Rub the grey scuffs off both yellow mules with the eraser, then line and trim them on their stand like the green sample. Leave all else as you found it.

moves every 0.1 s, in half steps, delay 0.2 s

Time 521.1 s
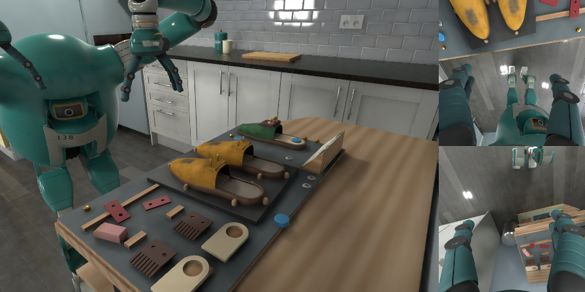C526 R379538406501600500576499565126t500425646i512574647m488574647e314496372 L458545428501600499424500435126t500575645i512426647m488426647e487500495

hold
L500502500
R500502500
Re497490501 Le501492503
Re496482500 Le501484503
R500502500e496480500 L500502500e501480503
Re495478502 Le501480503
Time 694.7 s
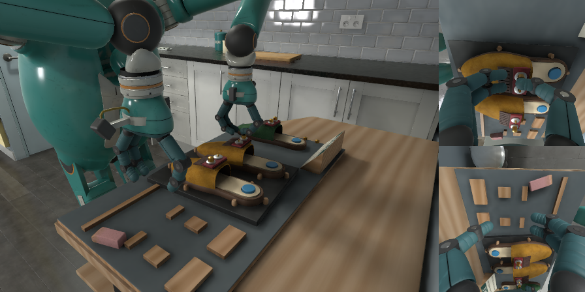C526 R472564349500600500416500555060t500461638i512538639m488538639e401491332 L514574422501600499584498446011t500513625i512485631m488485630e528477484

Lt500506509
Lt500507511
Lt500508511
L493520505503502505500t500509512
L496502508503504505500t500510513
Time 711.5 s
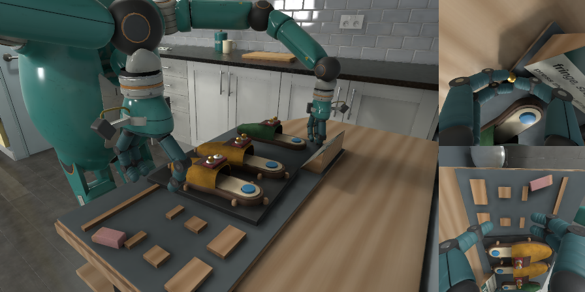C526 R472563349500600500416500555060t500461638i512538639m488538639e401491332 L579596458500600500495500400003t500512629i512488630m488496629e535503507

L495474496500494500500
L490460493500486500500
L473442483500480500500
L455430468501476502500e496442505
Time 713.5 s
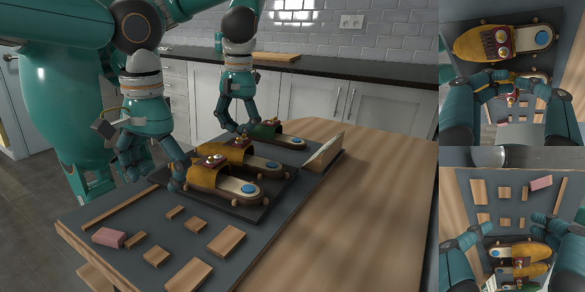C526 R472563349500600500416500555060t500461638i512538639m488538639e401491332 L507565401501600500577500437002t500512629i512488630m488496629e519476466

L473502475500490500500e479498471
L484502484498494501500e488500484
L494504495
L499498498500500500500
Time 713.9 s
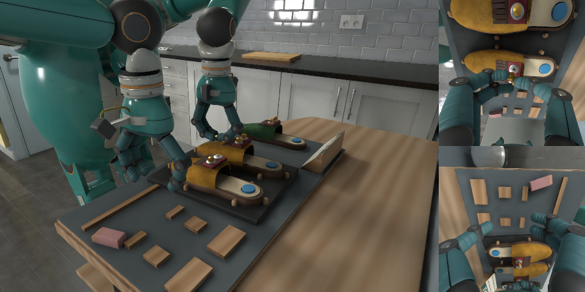C526 R472564349500600500416500555060t500461638i512538639m488538639e401491332 L499565393500600500584500445002t500512629i512488630m488496629e515476459

hold
L500500500
L503502500
L508518497
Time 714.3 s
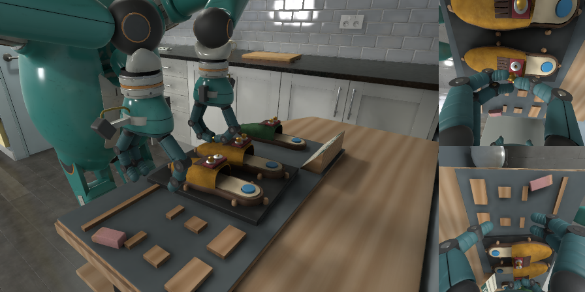C526 R472564349500600500416500555060t500461638i512538639m488538639e401491332 L498565393500600500584500446002t500512629i512488630m488496629e514476458

L511534495
L508534497
L502524499
L500516500
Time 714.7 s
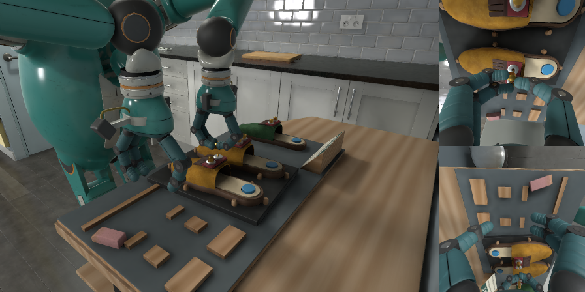C526 R472564349500600500416500555060t500461638i512538639m488538639e401491332 L500571392500600500584500446002t500512629i512488630m488496629e515480457

L500510500
L500508500
L500508500
hold
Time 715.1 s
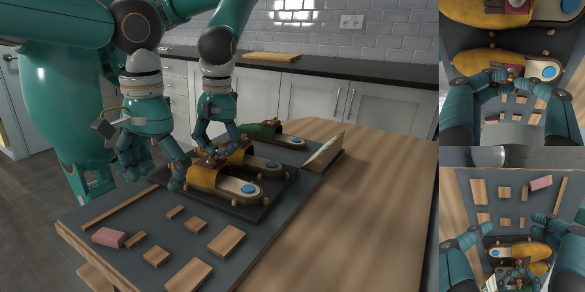C526 R472563349500600500416500555060t500461638i512538639m488538639e401491332 L500574392500600500584500446002t500512629i512488630m488496629e515482456

hold
Lt500498499
Lt500499500i500501500
Lt500501500i500499500m500499500
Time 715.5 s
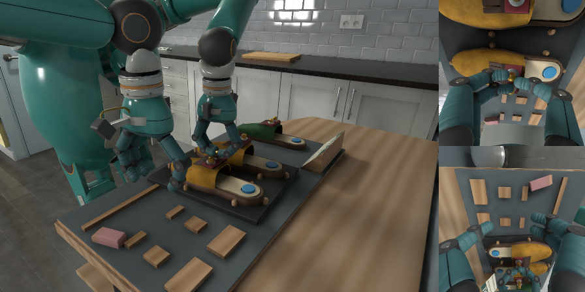C526 R472564349500600500416500555060t500461638i512538639m488538639e401491332 L500574392500600500584500445003t500512629i512489630m488496629e515482456

Lt500502500i500497500m500497500
Lt500504500i500496500m500496501
Lt500504500i500496500m500495501
Li500499500
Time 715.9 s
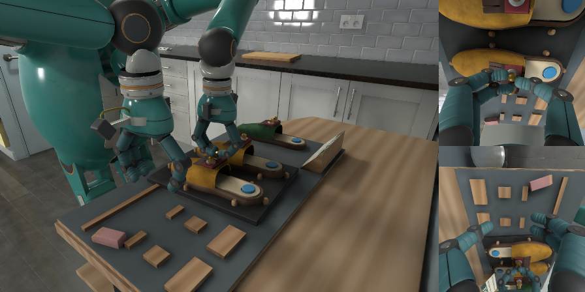C526 R472564349500600500416500555060t500461638i512538639m488538639e401491332 L500574392500600500584500445006t500514629i512486631m488495628e515482456

Lt500501500
Lm500494501
hold
Lm500495501
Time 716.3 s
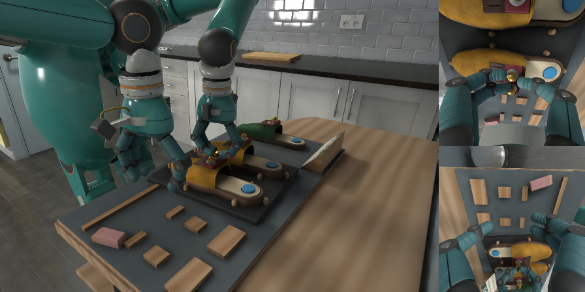C526 R472563349500600500416500555060t500461638i512538639m488538639e401491332 L500574392500600500584500446012t500517629i512485631m488490629e515482456

hold
hold
L500490500
L498480501
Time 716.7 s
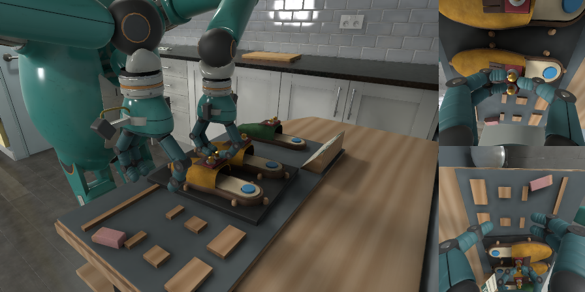C526 R472563349500600500416500555060t500461638i512538639m488538639e401491332 L500574392500600500584500446014t500517629i512485631m488486630e515482456

L493480507
L489486515
L489496515
L489504513
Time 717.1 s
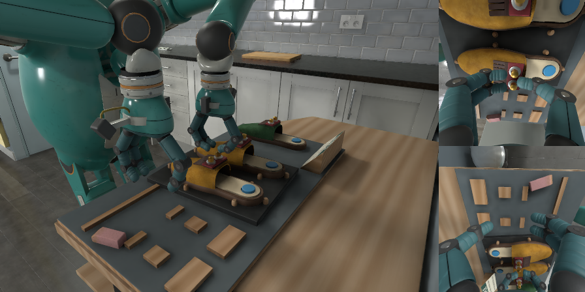C526 R472563349500600500416500555060t500461638i512538639m488538639e401491332 L498570394500600500584500445014t500517629i512485631m488486630e515479458

L493506507
L497508502
L500512500
L500518500
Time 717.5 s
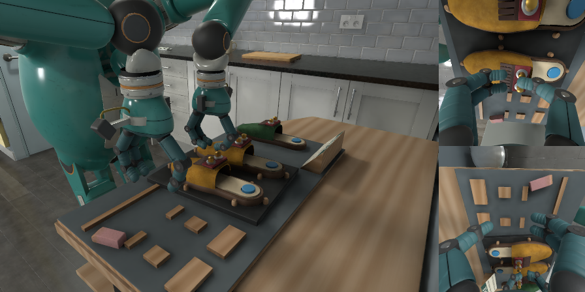C526 R472563349500600500416500555060t500461638i512538639m488538639e401491332 L497572396500600500584500446014t500517629i512485631m488486630e515478458

L500518500
L498522501
L498526504t500502503
L496528505t500503505
